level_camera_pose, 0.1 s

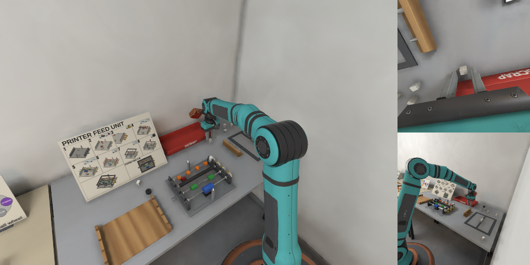R 61 753 928, 0 100 0, -82 0 -57, 31. Camera 793, -1 61 79, 100 1 0
R515688482500600500418500443031

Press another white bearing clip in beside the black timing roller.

R515691482500600500418500443031
